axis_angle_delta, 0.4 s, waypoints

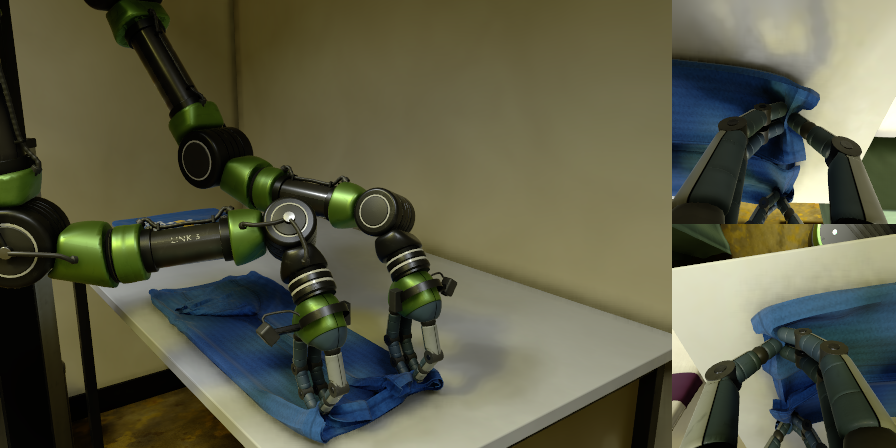R 500 -179 43, 0 0 -100, -65 76 0, 0, tips 0 -11 143, 12 2 145, -12 2 146. L 624 -73 42, 0 0 -100, 65 -76 0, 1, tips 0 12 145, 12 -5 147, -12 -6 146. Base. Camera 612 -917 475, -12 96 -24, 99 12 -1

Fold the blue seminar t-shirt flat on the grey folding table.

right position: -0.8 0.9 3.5; rotation: 0.70 0.71 -0.07 2.1; thumb: 0.0 2.3 -1.3; index: 0.0 -1.9 -1.1; middle: 0.0 -2.1 -1.2
left position: -0.8 0.9 3.5; rotation: 0.59 0.80 -0.03 1.2; gripper: 0.0; thumb: 0.0 -2.7 -1.5; index: 0.0 2.2 -1.2; middle: 0.0 2.1 -1.2
